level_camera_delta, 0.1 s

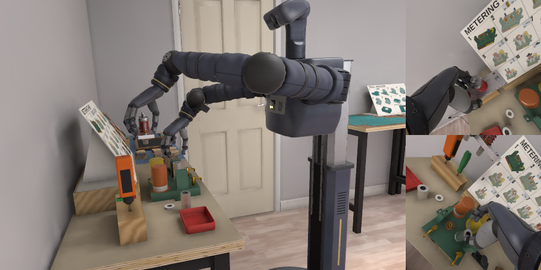R -115 282 1058, 0 100 0, -86 0 -51, 43, tips 15 18 125, 24 75 125, 6 76 125, -10 40 66, -21 39 59. L -187 153 864, 0 100 0, 97 0 24, 38, tips 15 -21 125, 21 -74 125, 4 -74 125, -12 -74 122, -28 -70 109. Base. Camera 426, -1 20 98, 100 5 0

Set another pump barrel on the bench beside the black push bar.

R497527516500497500501t500500500i500500500m500500500r500500500l500500500 L500498499500500500485t500469490i500517496m500510498r500505499l500500500 B500500500
